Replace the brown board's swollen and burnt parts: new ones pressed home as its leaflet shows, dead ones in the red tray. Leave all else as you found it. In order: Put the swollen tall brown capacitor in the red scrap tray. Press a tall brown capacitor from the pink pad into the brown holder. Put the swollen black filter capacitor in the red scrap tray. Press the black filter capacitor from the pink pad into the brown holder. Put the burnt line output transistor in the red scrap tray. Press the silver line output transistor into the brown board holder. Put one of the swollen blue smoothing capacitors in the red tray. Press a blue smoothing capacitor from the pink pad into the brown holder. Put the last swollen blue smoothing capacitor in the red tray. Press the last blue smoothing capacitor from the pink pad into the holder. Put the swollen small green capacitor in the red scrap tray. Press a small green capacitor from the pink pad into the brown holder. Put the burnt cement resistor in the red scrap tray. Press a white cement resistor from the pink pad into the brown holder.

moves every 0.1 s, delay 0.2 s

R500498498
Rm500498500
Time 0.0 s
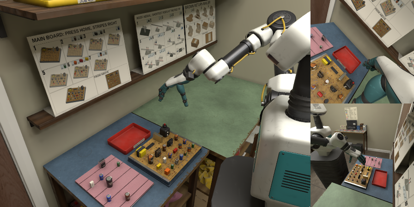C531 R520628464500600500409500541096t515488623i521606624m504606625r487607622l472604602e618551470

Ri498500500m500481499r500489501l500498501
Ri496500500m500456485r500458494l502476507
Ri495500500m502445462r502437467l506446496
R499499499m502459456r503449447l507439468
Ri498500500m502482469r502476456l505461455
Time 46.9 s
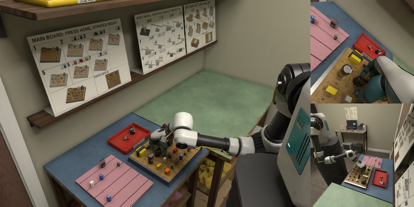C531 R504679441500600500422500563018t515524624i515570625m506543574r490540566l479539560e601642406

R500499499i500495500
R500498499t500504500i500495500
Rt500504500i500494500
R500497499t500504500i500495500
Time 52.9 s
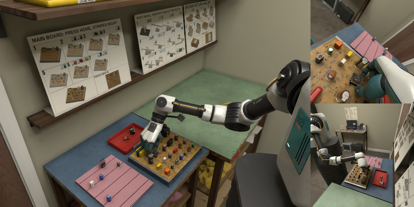C531 R499681444500600500444500417013t515527625i515567626m506544574r490540566l479539560e581627432

R501488499t501514496i502487496m500500497l501500497
R501491499t501514496i502486496m500500497r500500497
R500494499m500500497r500500497l501501497
R500495499m500500497
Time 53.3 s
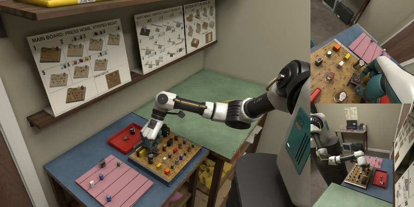C531 R499677444500600500444500417012t515528624i515566626m506544571r490540563l479539557e582625434

Rm500500497r500500497l500500498
Rm500500497l500500498
Rm500500497r500501497l500500498
hold
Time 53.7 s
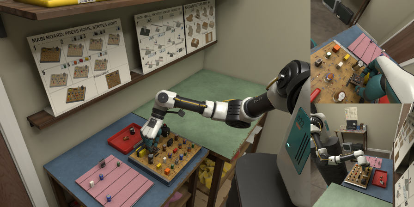C531 R499676444500600500444500417012t515528624i515566626m506544567r490540560l479540554e582625434

Rm500500497l500501498
hold
R500496499m500501498r499501499
R499492499
R495489503500504500500
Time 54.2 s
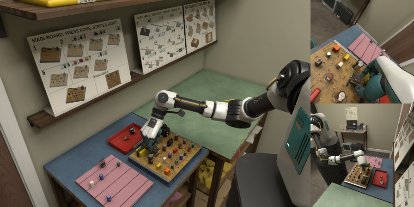C531 R499676444500600500444500417012t515528624i515566625m506544563r491541557l479541552e582625434

R489488508500509500500r500502499l500501499
R478490516500518500500
R467493524500526500500
R459500529501532500500
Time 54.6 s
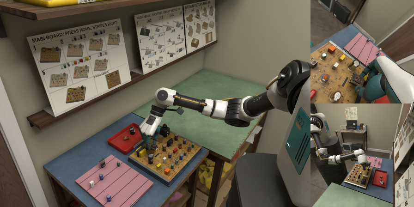C531 R496672445500600500439500421012t515528624i515566625m506545563r490542556l478541551e581624435

R453507533501536500500
R456515531501534500500
R462520526501529501500
R473522518501521501500
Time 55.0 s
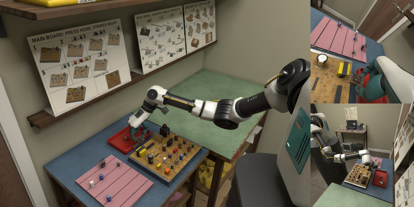C531 R479673458501600499410500456012t515528624i515566625m506545563r490543556l478542550e568623431

R485520511502513501500
R494517505502507500500
R499514500
R501508498
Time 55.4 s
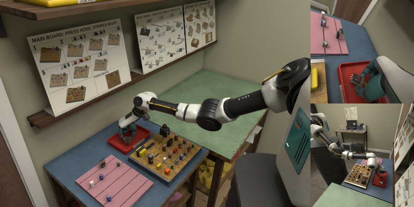C531 R467682467500600499401500487012t515528624i515566625m506545563r490543556l478542550e552619425

R501504498
R501501499
hold
hold
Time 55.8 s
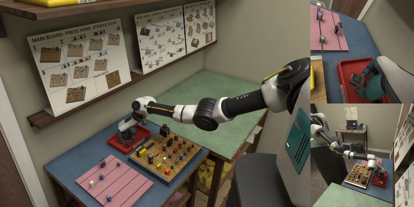C531 R466687468501600500401501489012t515528624i515566625m506545563r490543556l478542550e549618423

hold
hold
R502497498
R503497498
hold
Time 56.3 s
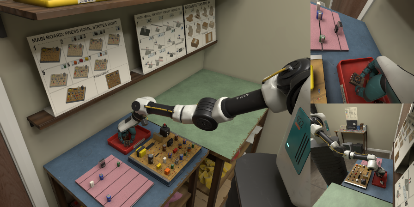C531 R466688468501600500401501489012t515528624i515566625m506545563r490543556l478542550e549618423

hold
hold
R501497498t500507498i501493498
Rt500501500i500499500
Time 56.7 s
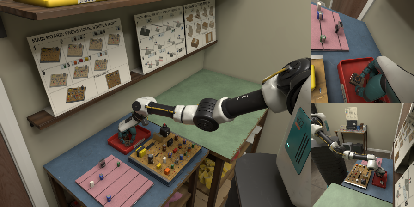C531 R467688468501600500401501489012t515528624i515566625m506545563r490543556l478542550e550618424

R501496498t500498500i500502500
R501495499t500496500i500504500
R501493499t500494500i500506500m500499503r500499502l500499501
R501489498m500499507r500496504l501498505
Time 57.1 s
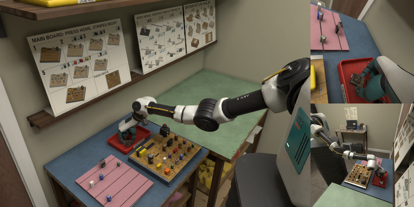C531 R467687467501600500401501489015t515526624i515568626m506545563r490543556l478542550e550619424

R498484492500503500500i500502500m500498507r500499505l500499504
R493480484500508500500m500499507r500499503l501498504
R485482470500516500500m500500505r500501504l500499504
R478485458500523500500m500500502l501499504
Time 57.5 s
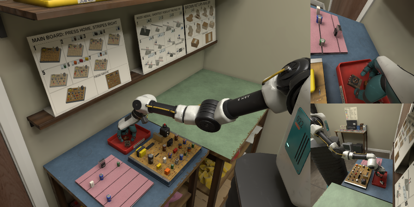C531 R466683467501600500400501491022t514521624i515573626m506543569r490540560l478540554e552620423

R471487448501529500500m500501502r500501503l500500503
R468489444501532500500r500500502
R469491446501531500500l500500501
R473492452501527500500r500499501
